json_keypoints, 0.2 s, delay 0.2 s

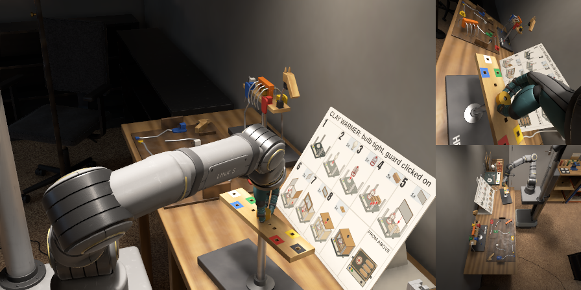R 402 31 205, -4 1 -100, 68 73 -2, 21, tips 12 23 104, 20 57 105, 5 55 104. Base. Camera 39 -729 761, 30 85 -44, 94 -33 0
{"arm": {"points": [406.6, 30.3, 325.2, 388.1, 16.3, 205.8, 415.9, 46.3, 204.9], "thumb": [11.9, 22.5, 103.7], "index": [19.5, 56.8, 104.9], "middle": [5.4, 55.3, 104.4]}, "base": [0.0, 0.0, 0.000]}

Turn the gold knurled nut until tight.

{"arm": {"points": [406.6, 32.2, 326.1, 389.5, 34.8, 206.7, 413.5, 32.4, 205.7], "thumb": [16.8, 50.2, 92.7], "index": [17.6, 41.7, 99.9], "middle": [4.4, 44.7, 99.8]}, "base": [0.0, -0.1, 0.000]}
